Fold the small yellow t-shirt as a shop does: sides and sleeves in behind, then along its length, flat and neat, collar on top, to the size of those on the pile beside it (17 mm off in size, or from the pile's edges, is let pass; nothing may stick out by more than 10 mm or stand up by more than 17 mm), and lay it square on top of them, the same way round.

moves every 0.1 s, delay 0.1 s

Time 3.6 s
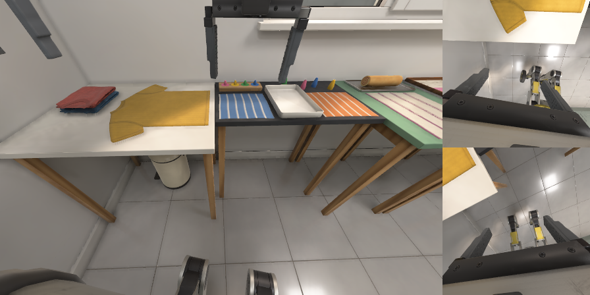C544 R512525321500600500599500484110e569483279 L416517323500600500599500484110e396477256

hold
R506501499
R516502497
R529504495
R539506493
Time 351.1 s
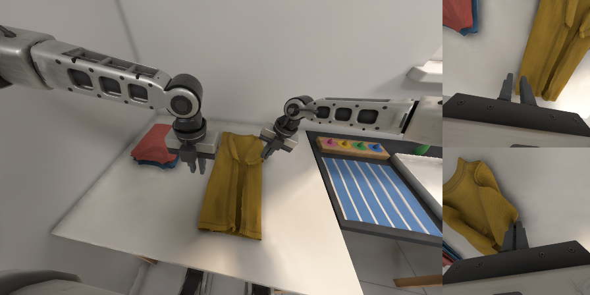C544 R540604345477597505590523463003e594529288 L484585313500600500598500482016e414511307

R497490501500500498500
R498492500500500498500
R499494500
hold
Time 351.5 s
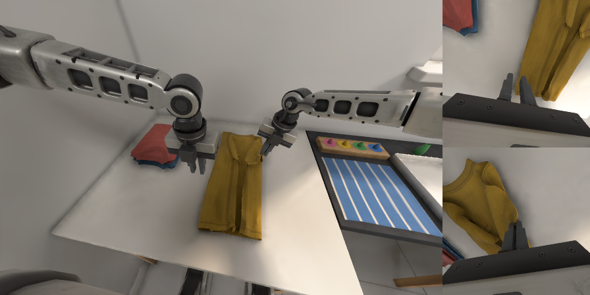C544 R539601345480598504591520463003e593527288 L484585313500600500598500482016e414511307

hold
R500500500
hold
L501500500500500500508
R500499501500500501500 L503500504500499500500
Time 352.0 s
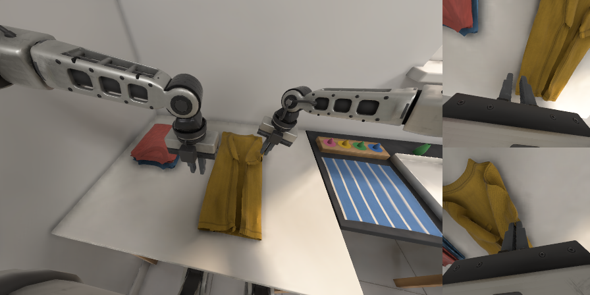C544 R539600345480598504591520463003e593527288 L484585313500600500598500482018e415511307

R501499501500500502500 L506501509500497499500
R501499501500500503500 L508501513500496499500
R501498501501500503500 L510500515500496499500
R501498501501500504500 L511500516501496499500
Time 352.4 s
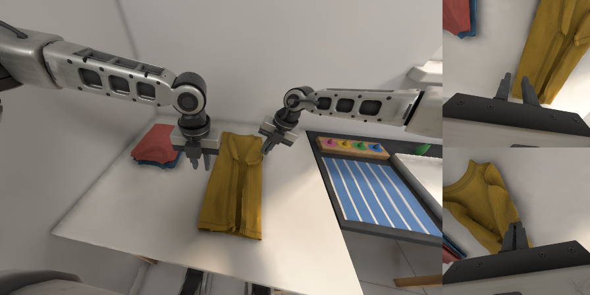C544 R539600346477597504590523463003e594527288 L487585318501600500599499487024e417512308

R501498501501500504500 L512501517501495499500e512499504
R501498502501500505500 L513502518500494499500
R501497502501500505500 L514502519500494498500
R502497501501500505500 L514502518501494498500
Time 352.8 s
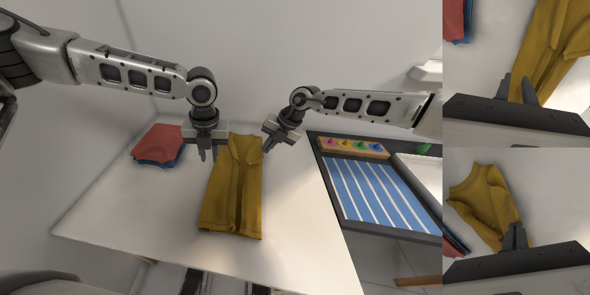C544 R540598346470595506588530464003e597528286 L493585326503600500600497495024e423512310

R502498501501500505500 L515503519501494499500
R502498501501500505500 L516503519501494499500
R501497502501500506500 L516504518500493498500
R501497502501500506500 L516504518500493498500
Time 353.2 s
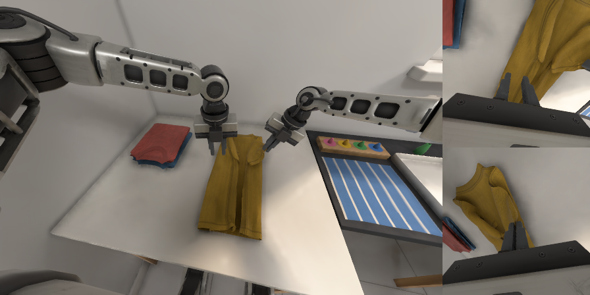C544 R540597347463592507586538464003e600530284 L499587334505600501600495505024e429514313

R502498502501500505500 L517505518500494499500
R502497502501500505500 L517506516500495500500e521503504
R502497501501500505500 L517507515500495500500
R501497501501500505500 L517508515501494500500
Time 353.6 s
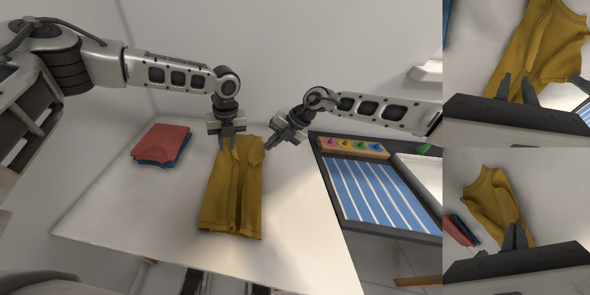C544 R541596348456589509582544465003e602532282 L506589341505600501599495513024e438517315

R501498502501500505500 L517509514500494500500
R501498502501500505500 L516509513500495499500
R501498501501500505500 L515510512500496499500
R501498501501500504500 L514510511500496500500
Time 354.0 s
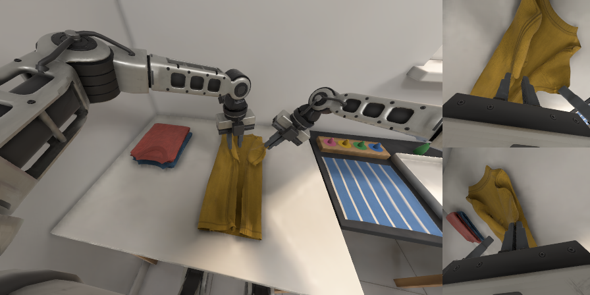C544 R542595348449585510579551466003e604534281 L513593347506600502598494521024e447521316

R502498501500500504500 L513509509500496500500
R501498501500500503500 L511507507501496500500
R501499501501500503500 L509507506501497500500
R500499500 L505504504
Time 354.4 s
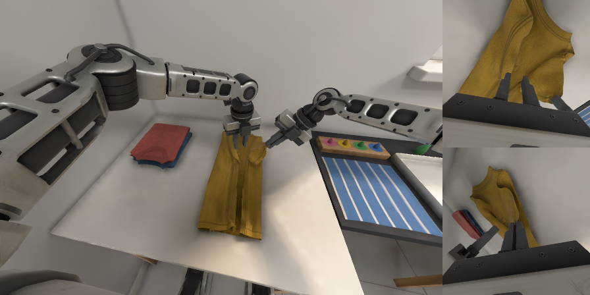C544 R542594349445583511576555466003e605536280 L518597350505600502596494526024e454524316

hold
L500500500
hold
L500501500500500500496
L501502501
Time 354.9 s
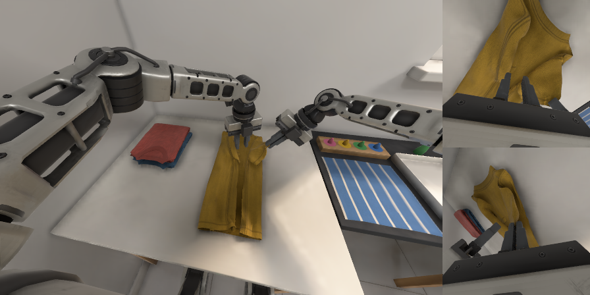C544 R542594349444582511576556466003e605536279 L519597350505600502596494526024e454525316

L502504502499500501500
L502506503499500503500
L502507503500500503500
L502507503500500503500
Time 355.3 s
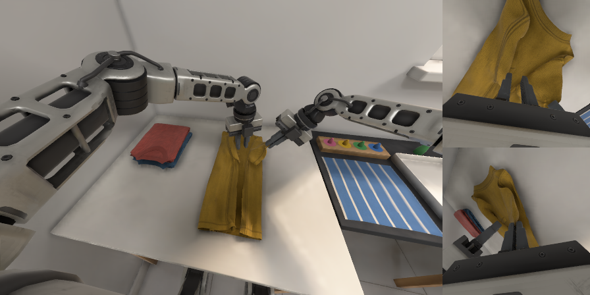C544 R542594349444582511576556466003e605536279 L519599351503600501596497526020e458527316

L502508503499500503500
L502508502499500503500
L501508501500500503500
L501508501500500503500
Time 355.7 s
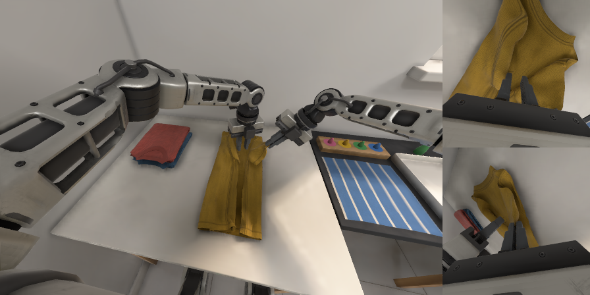C544 R542594349444582511576556466003e605536279 L520602352498600500596501526020e462530315

L500509501
L500509500
L500508500
L500505500
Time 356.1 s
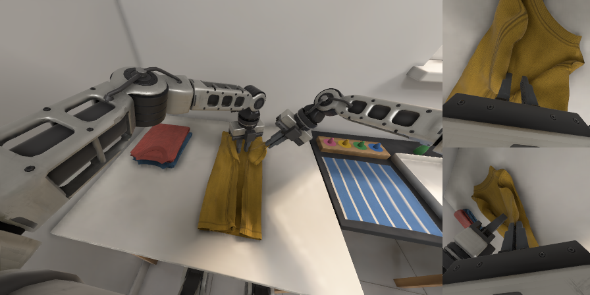C544 R542594349444582511576556466003e605536279 L520606353496600500596504526020e464532314

L499503500
L497502499
L496501498
L496500499e496495501
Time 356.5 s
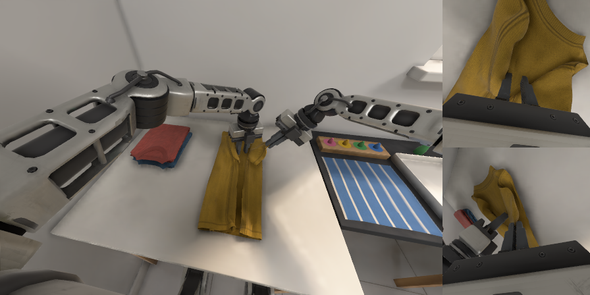C544 R542594349444582511576556466003e605536279 L520608352496600500596504526020e463532315

L496500500
L498501499
L498501499
L498502500
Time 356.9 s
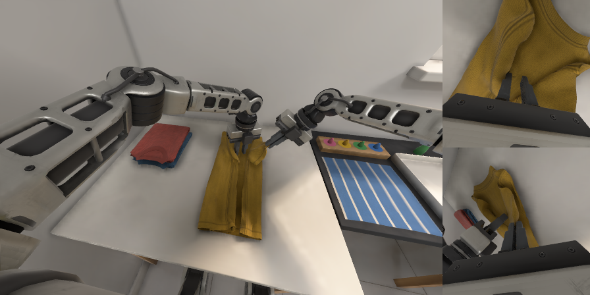C544 R542594349444582511576556466003e605536279 L518608352496600500596503526020e462531315

L498502500
hold
L499502500
hold
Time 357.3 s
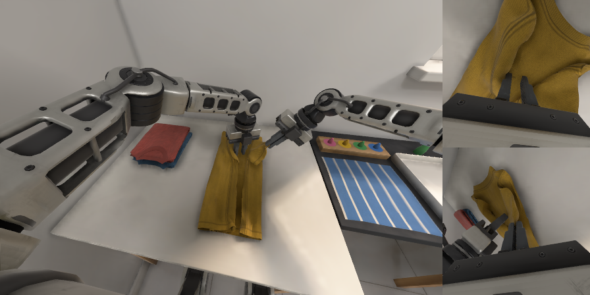C544 R542594349444582511576556466003e605536279 L518608352496600500596503526020e461531315

hold
hold
L498500499500500501490
L496500499501500501490
hold
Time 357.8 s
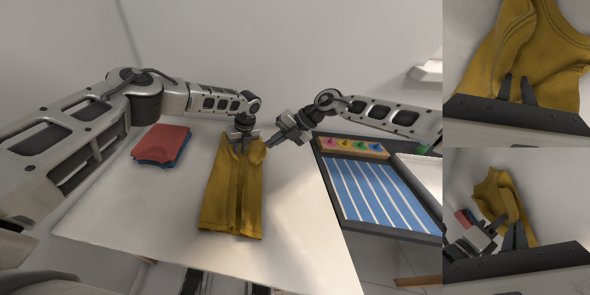C544 R542594349444582511576556466003e605536280 L517608352495600501596504526009e461531315

L499501500500500500503
hold
hold
hold
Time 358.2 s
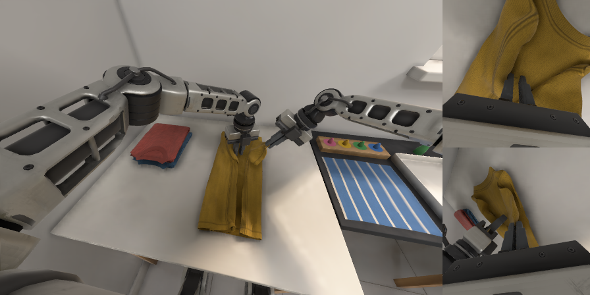C544 R542594349444582511576556466003e605536280 L516609352495600501596504526012e461531315

hold
L499500499500500501494
L497500499500500501494
L498500499500500501495
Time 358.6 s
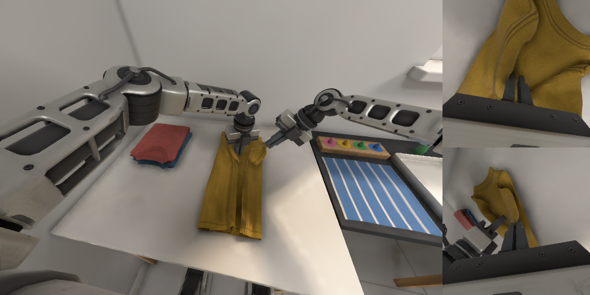C544 R542594349444582511576556466003e605536280 L516608351495600501596505526003e460531315

hold
L500501500
hold
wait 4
L503499501500499499500
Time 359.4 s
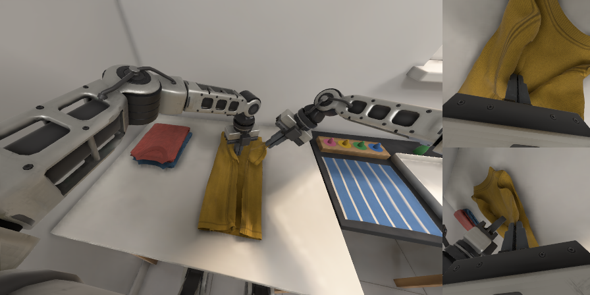C544 R542594349444582511576556466003e605536280 L516608351494600501596506526001e460531315

L505498501500497498500
L507497502500496498500
L507495503500496498500
L508494504499496497500
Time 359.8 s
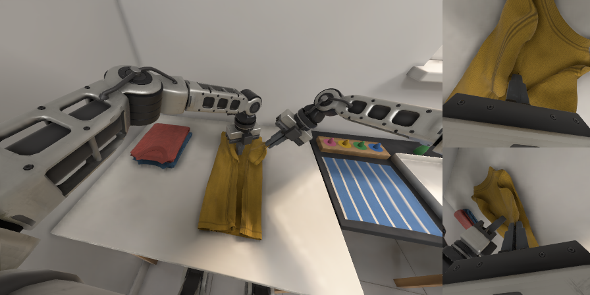C544 R542594349444582511576556466003e605536279 L518607352497600501595503531000e462531315

L508495504499496497500
L505497503500497498500
hold
hold
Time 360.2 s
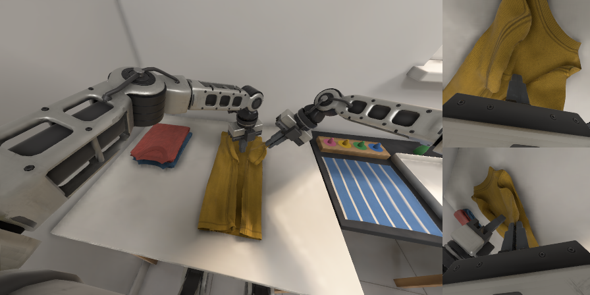C544 R542594349444582511576556466003e605536280 L520606353500600500594500535000e463531315

L500501499500503501520
L499502499500505502500
L499502499500506502500
L499502499501505502500
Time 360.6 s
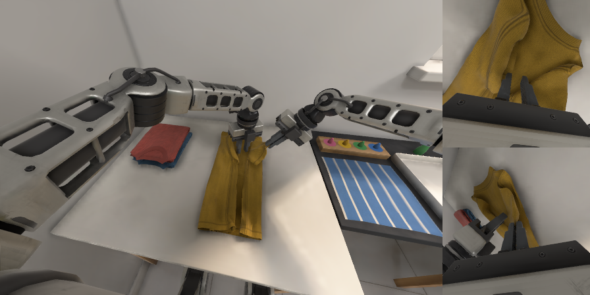C544 R542594349444582511576556466003e605536279 L520606353498600500595502530020e464532314

L500502499501503501500
hold
hold
L499501500500500500512
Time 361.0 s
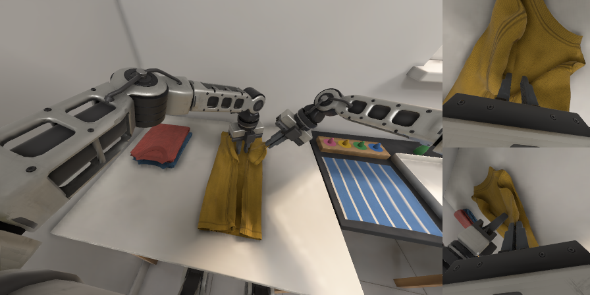C544 R542594349444582511576556466003e605536279 L520607353497600501596503527020e464532314

L499502500
L498502500
L498502499
L497501499
